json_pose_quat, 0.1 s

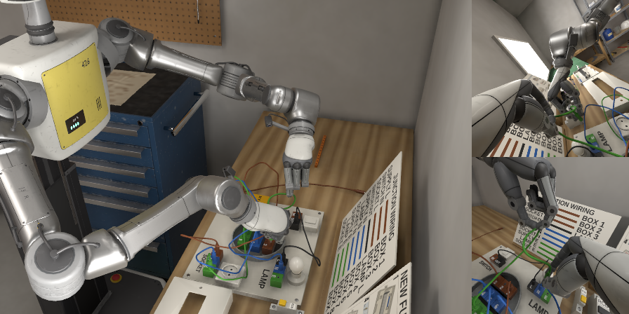R 676 -73 167, -10 36 -93, 97 24 -1, 0, tips 17 38 134, 18 59 136, 7 49 68, -11 47 60. L 704 -11 246, 7 -33 -94, -20 92 -34, 0, tips 19 -46 123, 20 -58 124, 7 -49 67, -11 -47 60. Base. Camera 912 -895 966, -30 77 -56, 94 35 -3
{"right": {"position": [0.676, -0.073, 0.167], "rotation": [0.156, -0.607, -0.771, -0.113], "gripper": 0.000, "thumb": [0.017, 0.038, 0.134], "index": [0.018, 0.059, 0.136], "middle": [0.007, 0.049, 0.068], "ring": [-0.011, 0.047, 0.060]}, "left": {"position": [0.704, -0.011, 0.246], "rotation": [0.016, -0.107, 0.979, -0.171], "gripper": 0.000, "thumb": [0.019, -0.046, 0.123], "index": [0.020, -0.058, 0.124], "middle": [0.007, -0.049, 0.067], "ring": [-0.011, -0.047, 0.060]}, "base": [0.000, 0.000, 0.000]}

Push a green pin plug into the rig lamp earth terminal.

{"right": {"position": [0.696, -0.084, 0.141], "rotation": [0.130, -0.664, -0.725, -0.127], "thumb": [0.021, 0.075, 0.115], "index": [0.026, 0.022, 0.114], "middle": [0.007, 0.049, 0.067], "ring": [-0.011, 0.046, 0.060]}, "left": {"position": [0.718, -0.005, 0.206], "rotation": [0.020, -0.108, 0.979, -0.171], "thumb": [0.021, -0.062, 0.115], "index": [0.022, -0.044, 0.116]}}
